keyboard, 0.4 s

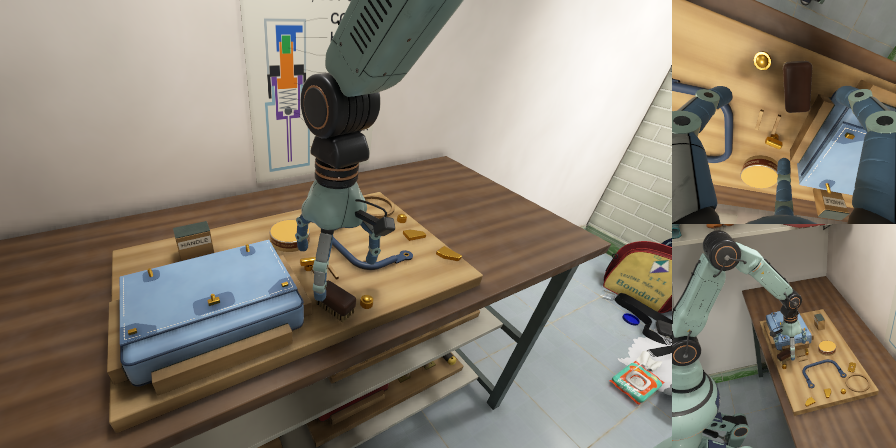R 9 364 431, 0 100 -1, -96 0 -28, 120, tips 0 -68 147, 59 34 147, -59 34 147. Base. Camera 462, 2 56 83, 100 -4 0

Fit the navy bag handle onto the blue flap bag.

> d4 f3 w16 e6 x28 thumb 0 8 0 index -11 -7 1 middle 11 -6 1
